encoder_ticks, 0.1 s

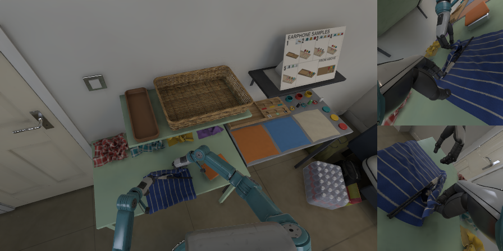R joints 53 12 -47 62 66 -59 -60, 579 -40 29, 17 3 -99, 16 99 6, 0, tips 15 47 121, 21 57 125, 4 52 122. L joints 18 19 -15 107 38 -67 -18, 501 150 57, 11 -12 -99, -78 61 -16, 41, tips 16 -19 124, 21 -74 125, 4 -75 125. Torso joints 279. Base. Camera 156 110 1095, 53 -23 -81, -32 -95 6
2656,2187,1515,2754,2800,1380,1370,0,15,47,121,21,57,125,4,52,122,2258,2266,1881,3264,2478,1291,1846,41,16,-19,124,21,-74,125,4,-75,125,279,0,0,2048

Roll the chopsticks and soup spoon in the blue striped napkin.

2656,2187,1515,2753,2800,1380,1369,0,18,64,112,20,41,118,5,50,121,2343,2283,1849,3163,2575,1273,1742,41,16,-19,124,21,-75,125,4,-74,125,279,0,0,2048
